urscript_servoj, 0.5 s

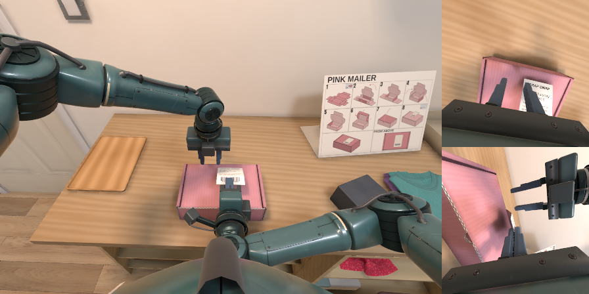R joints 51 19 -104 113 153 99 -170, 436 -22 139, 96 -1 -28, 28 0 96, 0. L joints 98 9 -122 77 100 -60 65, 524 31 133, 11 0 -99, -1 -100 0, 36. Torso joints 416. Base. Head 0 45. Camera 111 -1 597, 71 0 -70, 0 -100 0
servoj([0.8827, 0.3345, -1.8076, 1.9639, 2.6646, 1.7316, -2.9701]) # right
rq_move(254) # right
servoj([1.7097, 0.1517, -2.1284, 1.3419, 1.7376, -1.0426, 1.1308]) # left
rq_move(171) # left
set_torso([0.416])
set_base([0.000, 0.000, 0.0000])
set_head([0.0008, 0.7810])

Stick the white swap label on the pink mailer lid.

servoj([0.8278, 0.3163, -1.8721, 1.8598, 2.5607, 1.7018, -2.8867]) # right
rq_move(249) # right
servoj([1.6012, -0.0304, -2.1400, 1.1409, 1.7420, -1.0228, 1.1415]) # left
set_torso([0.418])
set_base([0.000, 0.000, 0.0001])
